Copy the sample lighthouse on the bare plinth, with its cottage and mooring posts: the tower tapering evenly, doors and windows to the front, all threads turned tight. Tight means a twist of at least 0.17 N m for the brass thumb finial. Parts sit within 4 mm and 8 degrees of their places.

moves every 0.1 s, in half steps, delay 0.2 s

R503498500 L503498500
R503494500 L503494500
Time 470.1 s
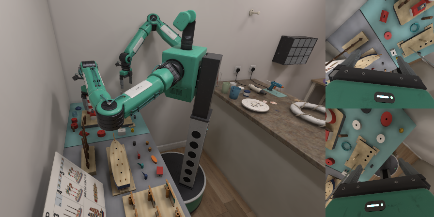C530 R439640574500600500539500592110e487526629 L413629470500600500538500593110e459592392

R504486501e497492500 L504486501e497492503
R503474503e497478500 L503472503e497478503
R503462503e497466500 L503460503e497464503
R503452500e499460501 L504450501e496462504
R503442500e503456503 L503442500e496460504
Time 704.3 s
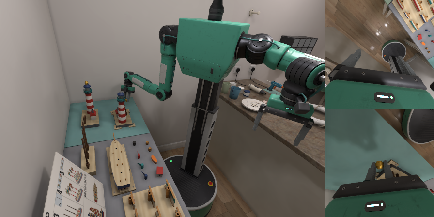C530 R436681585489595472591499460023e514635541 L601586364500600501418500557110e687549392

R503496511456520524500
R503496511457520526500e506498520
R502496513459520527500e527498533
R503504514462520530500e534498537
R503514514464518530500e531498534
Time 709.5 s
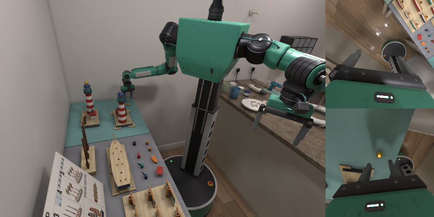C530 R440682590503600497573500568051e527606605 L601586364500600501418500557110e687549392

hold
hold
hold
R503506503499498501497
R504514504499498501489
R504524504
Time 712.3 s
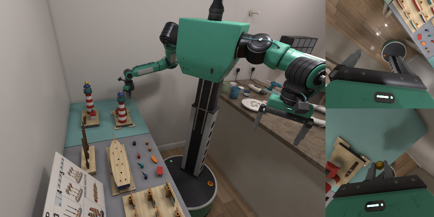C530 R443673583499600500524500597023e528597614 L601586364500600501418500557110e687549392

R517448467500432500500e517508491
R518448465500432500500e514510491
R516446465500430500500e504502498
R516448465500430500500e501502499
R514448467500430500500e493492507
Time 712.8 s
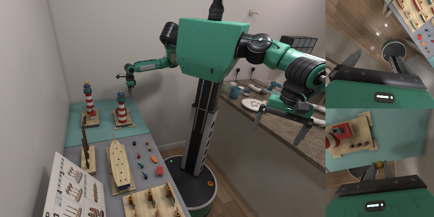C530 R447661575500600499468500595023e530595615 L601586364500600501418500557110e687549392

R516448465500432500500e492494506
R514448467501430499500e481484515
R513452466500430500500
R510456466500430500500e467476521
R507460466500432500500e469490510
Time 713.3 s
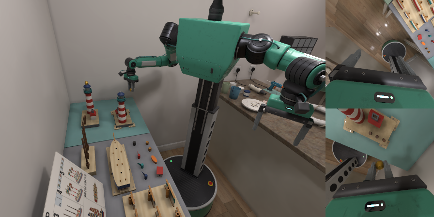C530 R451646564500600500414500551023e528593616 L601586364500600501418500557110e687549392

R504460466500432500500e460484514
R501464466500432500500e447466525
R500468467500430500500e451482512
R497472468500430500500e456498500
R494474465500430500500e448492504
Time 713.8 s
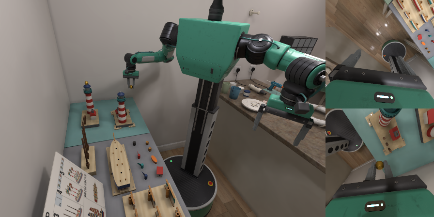C530 R452636555500600500400500491023e518587622 L601586364500600501418500557110e687550392

R494478465500432500500
R490482466500432500500
R487484467500432500500e431472504
R486486465500430500500e443498491
R486486465500430500500e446502488
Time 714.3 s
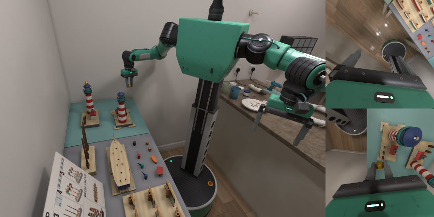C530 R451630546500600500421500439023e503582623 L601586364500600501418500557110e687549392

R487486467499432501500
R487486467500432500500
R487488467500432500500
R484486467500432500500e440488483
R484486467499430499500e452502481
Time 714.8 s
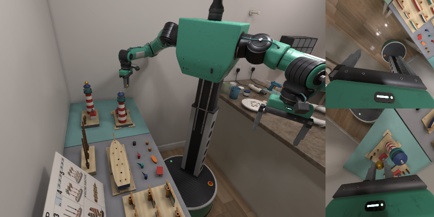C530 R447627536500600501478500402023e486577621 L601586364500600501418500557110e687549392

R486486465497430500500e447490478
R487486467499432501500e438468481
R487488467499432501500e435462479
R486492468500438500500e441466478
R489496474500446500500
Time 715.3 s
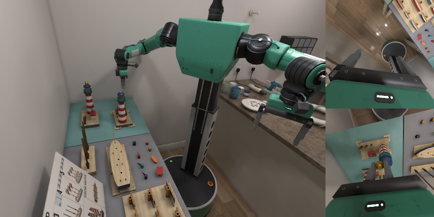C530 R443624528500600500534500406023e471573616 L601586364500600501418500557110e687549392

R492504482500462500500
R497510492499478501500
R500508497499490501500
hold
hold
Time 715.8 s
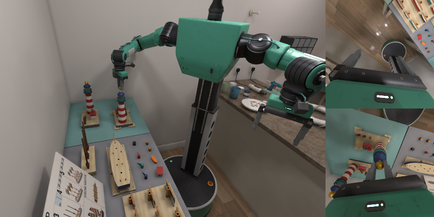C530 R440625521500600500570500428023e460566612 L601586364500600501418500557110e687549392

hold
R500504500500500500490
R499512501
R499514501
R499512501
R501510501
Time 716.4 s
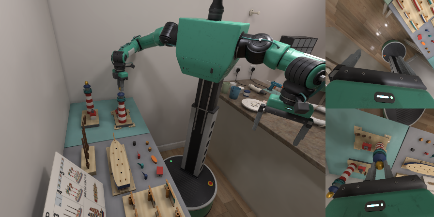C530 R440626521500600500570500429023e459566612 L601586364500600501418500557110e687549392

R501508501500504500500
R501504501500522500500
R501504501499548499500
R501504501499578499500
R501504501499600499500
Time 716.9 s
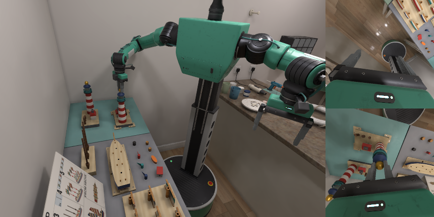C530 R440628521500600500566500425023e459566612 L601585364500600501418500557110e687549392

R501504501499612499500
R501504501499614499500
R501504501499614499500
R501504501499616499500
R501504501499616499500e521538489
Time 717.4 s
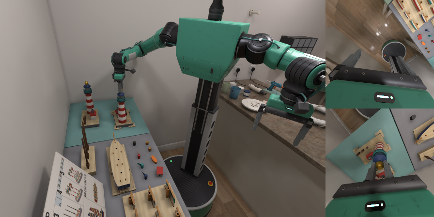C530 R440628521500600500487500401023e465577610 L601586364500600501418500557110e687549392

R501504501499614499500e503508497
R501504501499614499500e501506499
R501502501499616499500e506508497
R501502501499616499500e501500501
R501502501499614499500e497492503
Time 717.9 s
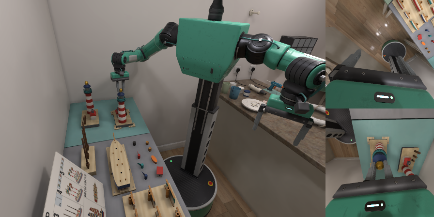C530 R440628521500600500409500459023e469585608 L601586364500600501418500557110e687549392

R501502501499612499500e499498501
R501502501499612499500e501502499
R501502501499614499500e503504500
R501502501499614499500e504506498
R501502501499614499500e503504500
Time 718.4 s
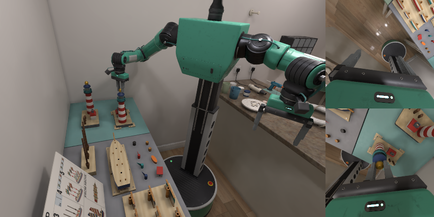C530 R440628521500600500412500548023e469585608 L601586364500600501418500557110e687549392

R501502501499614499500e499496501
R501502501497614500500e504504498
R501502501497614500500e507508498
R501502501499614499500e501502501
R501502501499616499500e499496501
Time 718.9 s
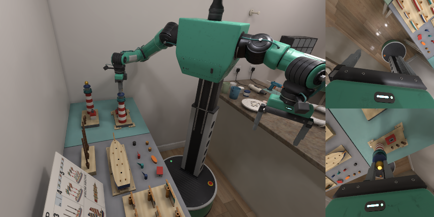C530 R440629521500600501505499600023e469585608 L601586364500600501418500557110e687549392

R501502501497616500500e506508497
R500502503497610500500
R500502503500590500500
R500502503500568500500
R500502503500538500500
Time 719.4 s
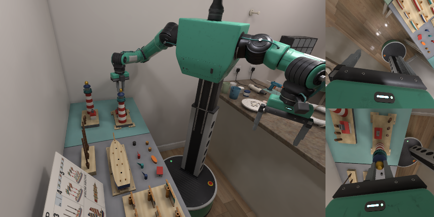C530 R440629521500600500582500557023e471588607 L601586364500600501418500557110e687549392

hold
hold
R500502503500502500511
hold
hold
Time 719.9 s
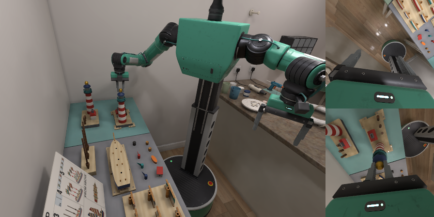C530 R440629521500600500598500519023e474594605 L601586364500600501418500557110e687549392

hold
R503498503499494501500
R501498501499476501500e489478509
R501498501500450500500
R500500503500418500500
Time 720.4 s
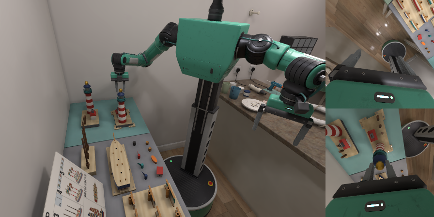C530 R440629521500600500598500519034e474594605 L601586364500600501418500557110e687549392

R500502503500396500500
R500500503500384500500
R501498501500382500500e458430516
R501498501500382500500
R501500501500382500500
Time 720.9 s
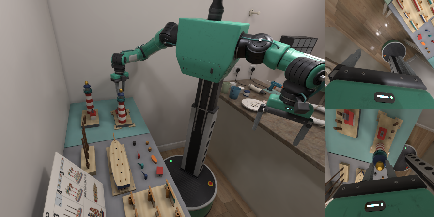C530 R440629521500600500558500581034e467581610 L601586364500600501418500557110e687549392

R501500501500382500500
R501498501500382500500e480464501
R501498501500382500500e487478499
R503500503500382500500e499500499
R503500503500382500500e497498500
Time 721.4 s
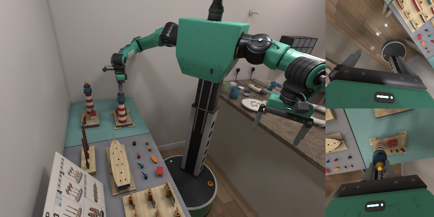C530 R440629521500600500457500590034e459567611 L601585364500600501418500557110e687549392

R501500501499382501500e500502497
R501500501499382501500e494492497
R501500501501382501500e496500499
R500498503501380501500e496500496
R500498503500380500500e499500499
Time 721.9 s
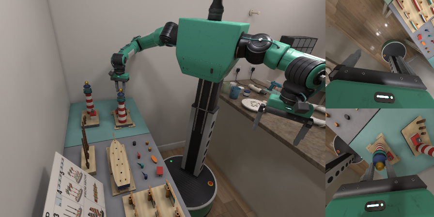C530 R440630521500600500400500506034e459566612 L601586364500600501418500557110e687549392

R502500504500382500500e500500500
R503500503499382501500e499496499
R501500501499382501500e501504499
R501500501499382501500e498500496
R501500501500382500500e497502497
